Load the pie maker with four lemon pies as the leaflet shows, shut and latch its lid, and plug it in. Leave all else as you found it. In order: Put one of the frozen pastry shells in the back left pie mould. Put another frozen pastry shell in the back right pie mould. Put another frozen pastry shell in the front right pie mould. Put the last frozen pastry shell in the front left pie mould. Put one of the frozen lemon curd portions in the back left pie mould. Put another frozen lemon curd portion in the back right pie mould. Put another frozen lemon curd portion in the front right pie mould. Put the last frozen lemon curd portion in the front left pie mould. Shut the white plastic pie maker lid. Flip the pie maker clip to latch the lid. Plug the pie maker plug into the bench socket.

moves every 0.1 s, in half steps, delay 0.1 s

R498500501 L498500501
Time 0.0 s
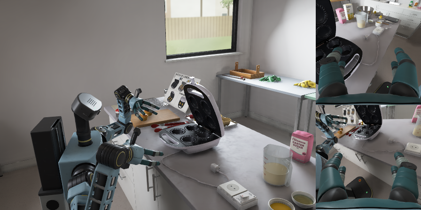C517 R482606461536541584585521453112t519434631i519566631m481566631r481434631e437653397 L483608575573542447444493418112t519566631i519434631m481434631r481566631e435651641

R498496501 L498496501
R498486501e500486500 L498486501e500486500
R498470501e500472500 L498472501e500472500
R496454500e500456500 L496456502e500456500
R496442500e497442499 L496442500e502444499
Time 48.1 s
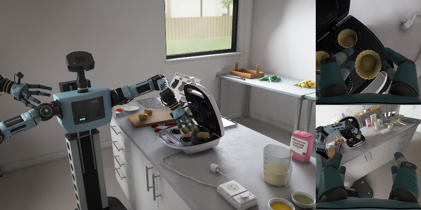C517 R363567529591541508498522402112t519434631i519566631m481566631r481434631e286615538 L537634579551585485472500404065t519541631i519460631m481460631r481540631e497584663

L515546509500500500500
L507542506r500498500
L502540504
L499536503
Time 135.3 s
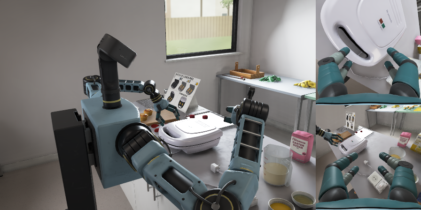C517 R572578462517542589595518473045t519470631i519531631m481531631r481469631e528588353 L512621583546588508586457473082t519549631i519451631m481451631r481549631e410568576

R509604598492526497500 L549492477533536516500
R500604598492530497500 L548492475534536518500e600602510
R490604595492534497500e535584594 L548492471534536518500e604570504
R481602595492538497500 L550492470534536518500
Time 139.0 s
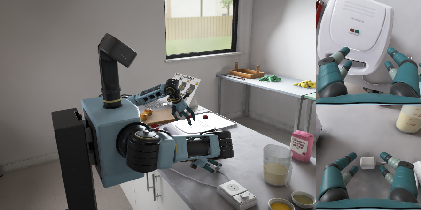C517 R560659520575557535542500409051t519466631i519534631m481534631r481466631e546591439 L531618574533590528565500424082t519549631i519451631m481451631r481549631e445596579

R507514501e494498511
hold
hold
hold
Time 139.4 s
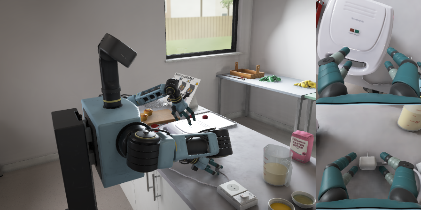C517 R562662521575557535542500409051t519466631i519534631m481534631r481466631e545590441 L532618574533590528565499424082t519549631i519451631m481451631r481549631e445596579

hold
Rt500512500i500488500m500488500r500512500
hold
Rt500508500i500492500m500492500r500508500
Rt500507498i500489497m500489497r500511497
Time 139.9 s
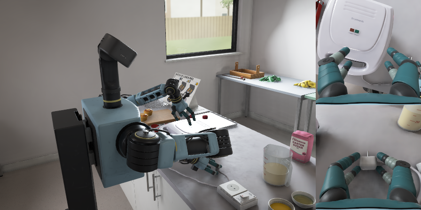C517 R562661521574557535542500409034t519475632i519525631m481527632r481474631e545590441 L532618574533590528565499424082t519549631i519451631m481451631r481549631e445596579

Rt500515494i500477491m500475491r500525491
Rt500524489i500466483m500463482r500536482
R498488496t500521491i500469484r500536483
R498466496t500516494i500474487m500466484r500534484
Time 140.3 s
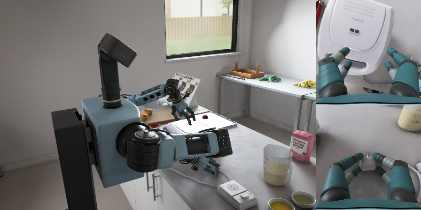C517 R562661521575557535542500409019t519482629i519518629m481525631r481475631e545590441 L531618574533590528565499424082t519549631i519451631m481451631r481549631e445596579

R503442497499504503500t499514494r500533485
R504426494496508506500t499513495i500476489m500468486r500532486
R508426488489514511500t499510496i500478490m500470487r500531487
R515438483484522518500t500485507i500508503m500500501r500508500
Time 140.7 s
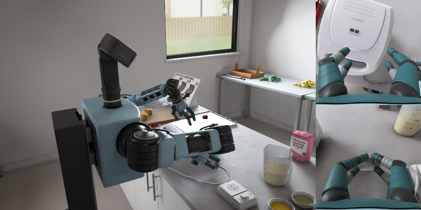C517 R562653520574559532540500408003t518494624i519514628m481520630r481471631e546586440 L532618574533590528565499424082t519549631i519451631m481451631r481549631e445596579

R519454479481528521500i500510504r500511500
R522470475478534525500i500511504m500501501r500513499
R521478474479536526500t500493502i500506502m500497500r500513498
R523482473479536528500t500496501i500501500r500513497
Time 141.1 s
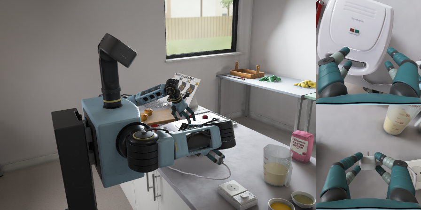C517 R565646517570570514526493404026t519480631i519522632m481526632r481474632e547581440 L532618574533590528565499424082t519549631i519451631m481451631r481549631e445596579

R522484471483536531500t500498500i500498499m500493499r500512497
R522486469485538532500t500501500m500491498r500512497
R522486469487538531500m500489498r500512497
R522488469490538533500m500488498r500513497
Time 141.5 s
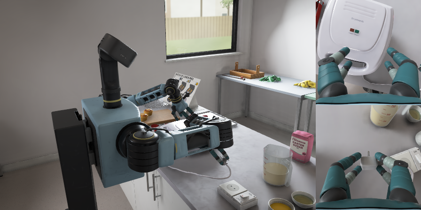C517 R569644512557582493507487401028t519477631i519522631m481528633r481476632e546581441 L532618574533590528565499424082t519549631i519451631m481451631r481549631e445596579

R521488467492538532500m500486497r500513496 L502498490500504500500
R518488466496538532500t500501499m500485496r500513496 L510500476499512503500
R518490466498538531500m500484496r500514496 L521500457500522504500
R518492464501540532500m500483495 L531502435500532506500
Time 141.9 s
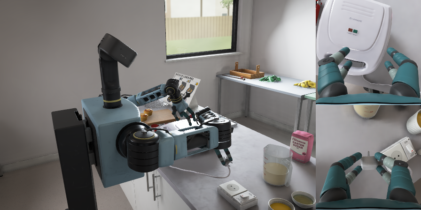C517 R572643507539590479489482402027t519478631i519522631m481528633r481477632e545581442 L532618573533590527563500422082t519549631i519451631m481451631r481549631e446596579

R517494463502540532500t500501500m500482494r500514495 L538502421500540506500
R514494461507540532500m500481494r500515495 L542504410501544508500
R514494461508538529500m500480493 L545504407501546508500
R511494460511538530500t500502500m500479493r500517494 L546506404499548509500
